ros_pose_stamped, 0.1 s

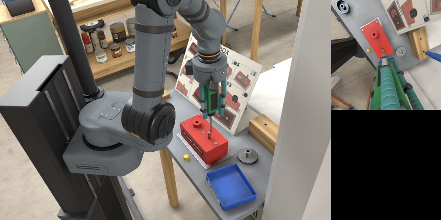R 343 182 1087, 1 0 -100, 60 80 1, 47. Base. Camera 392 -555 1722, -21 74 -64, 98 17 -11
pose: {position: {x: 0.3433, y: 0.1819, z: 1.0873}, orientation: {x: 0.316, y: 0.949, z: 0.004, w: 0.007}}
gripper: {position: 0.0471}
base: {forward: 0.0000, left: 0.0000, turn_left: 0.000}

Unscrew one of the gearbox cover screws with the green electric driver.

pose: {position: {x: 0.3083, y: 0.2117, z: 1.0903}, orientation: {x: 0.315, y: 0.949, z: 0.002, w: 0.006}}
gripper: {position: 0.0377}
base: {forward: -0.0001, left: 0.0001, turn_left: 0.000}
